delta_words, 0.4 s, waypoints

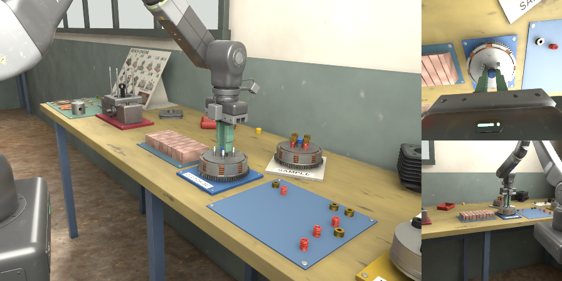R 40 282 821, 0 100 0, 62 0 -78, 17. Base. Camera 360, 0 31 95, 100 -2 0

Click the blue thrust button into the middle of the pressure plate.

R right 1 up 4 near 1 tipaway 0 open 15 B500500500
